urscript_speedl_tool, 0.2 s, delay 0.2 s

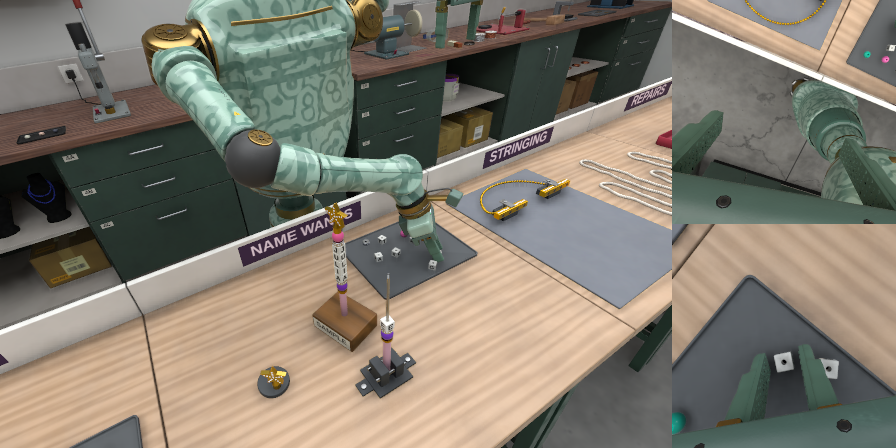R 190 542 623, 42 91 -6, -15 0 -99, 29. L 277 170 964, 0 100 0, -78 0 -63, 110. Base. Camera 564, -4 59 81, 100 7 0

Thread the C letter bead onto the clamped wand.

speedl(in_tool([0.002, 0.000, -0.001, 0.00, 0.00, 0.00]), a=5) # right
rq_move(230) # right
speedl(in_tool([0.000, 0.000, 0.000, 0.00, 0.00, 0.00]), a=5) # left
rq_move(0) # left
set_base([0.000, 0.000, 0.00])
